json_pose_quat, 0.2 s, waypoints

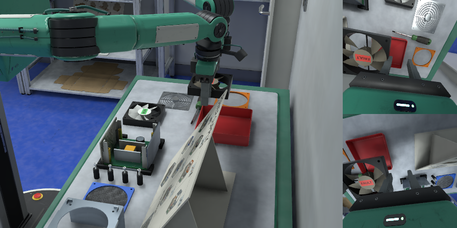R 712 -65 198, 0 -1 -100, 0 -100 1, 43. L 713 118 197, 0 1 -100, -1 100 1, 43. Base. Camera 860 -1146 795, -19 84 -52, 98 22 0
{"right": {"position": [0.712, -0.065, 0.198], "rotation": [0.005, 1.000, 0.002, -0.002], "gripper": 0.043}, "left": {"position": [0.713, 0.118, 0.197], "rotation": [0.000, 0.004, -1.000, -0.003], "gripper": 0.043}, "base": [0.000, 0.000, 0.000]}

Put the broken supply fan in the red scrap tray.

{"right": {"position": [0.742, -0.036, 0.199], "rotation": [-0.002, 1.000, 0.004, 0.004], "gripper": 0.045}, "left": {"position": [0.743, 0.139, 0.198], "rotation": [-0.001, 0.003, -1.000, 0.000], "gripper": 0.045}}
